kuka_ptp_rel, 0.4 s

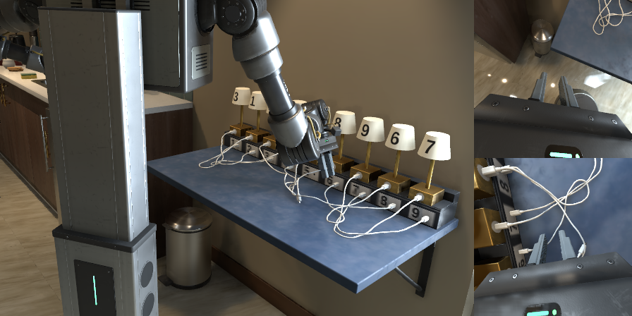R joints 13 22 -5 87 8 -111 109, 452 -469 104, -19 -33 -93, -87 49 0, 25. L joints 30 73 -66 130 -29 -41 89, 411 332 199, 53 -22 -82, -39 -92 0, 25. Torso joints 923. Base. Camera -891 -546 604, 91 26 -33, 29 -96 3

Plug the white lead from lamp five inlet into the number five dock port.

R: PTP_REL {A1 1.39, A2 -3.02, A3 0.39, A4 -1.10, A5 6.74, A6 -3.32, A7 9.51}
L: PTP_REL {A1 0.03, A2 -0.03, A3 0.00, A4 -0.06, A5 -0.05, A6 0.05, A7 0.02}
